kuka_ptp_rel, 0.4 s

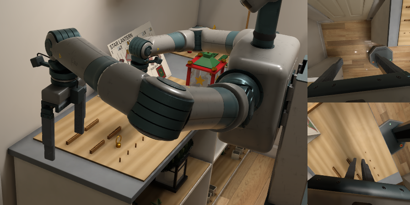R joints 67 43 -74 118 -104 98 25, 518 -202 136, -1 0 -100, -73 69 0, 20. L joints -8 112 19 118 114 -89 33, 426 477 391, 0 0 -100, 0 -100 0, 128. Torso joints 786. Base. Camera -131 1378 1068, 31 -83 -47, -92 -38 8

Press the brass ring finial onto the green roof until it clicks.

R: PTP_REL {A1 0.55, A2 -8.92, A3 -3.29, A4 -6.56, A5 -2.07, A6 -1.50, A7 -15.83}
L: PTP_REL {A1 0.10, A2 0.03, A3 0.02, A4 0.16, A5 0.04, A6 -0.02, A7 0.15}
